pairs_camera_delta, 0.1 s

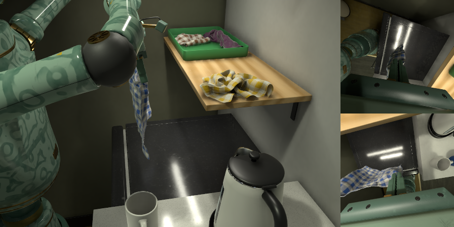R -77 -102 818, 20 83 51, 20 48 -86, 2. L -133 -195 1007, 10 86 51, 97 -19 14, 2. Base. Camera 679, -1 -87 -48

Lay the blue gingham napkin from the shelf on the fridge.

R: position x=-8 y=+18 z=+8 rotation rx=-1.4 ry=-3.3 rz=+5.9 grip=+1 | L: position x=-8 y=+17 z=+10 rotation rx=+1.5 ry=-3.7 rz=+6.5 grip=+3 | base forward=+0 left=+0 turn_left=+0.0
